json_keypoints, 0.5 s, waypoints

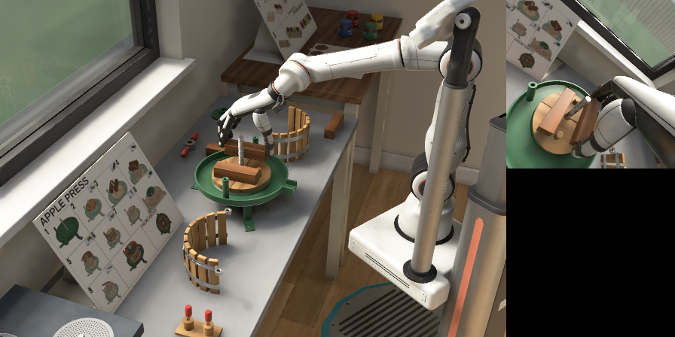R 479 331 158, 3 1 -100, 85 53 3, 127, tips 21 -5 177, 30 144 178, 6 142 178, -18 139 172, -39 137 151. Base. Camera -811 1271 1148, 67 -50 -56, -60 -80 0
{"arm": {"points": [476.0, 329.8, 278.2, 416.9, 292.5, 156.1, 541.8, 369.6, 160.4], "thumb": [21.5, -5.0, 177.4], "index": [29.9, 143.9, 178.1], "middle": [5.8, 142.4, 177.6], "ring": [-18.0, 138.8, 172.5], "little": [-39.1, 136.9, 151.1]}, "base": [0.0, 0.0, 0.000]}

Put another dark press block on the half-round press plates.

{"arm": {"points": [474.2, 330.3, 261.8, 423.0, 297.0, 139.3, 535.1, 366.3, 144.6], "thumb": [21.6, 9.3, 179.4], "index": [29.7, 135.6, 180.1], "middle": [5.7, 136.7, 177.9], "ring": [-18.0, 138.9, 172.5], "little": [-39.5, 139.0, 150.5]}, "base": [-0.2, 0.1, 0.000]}
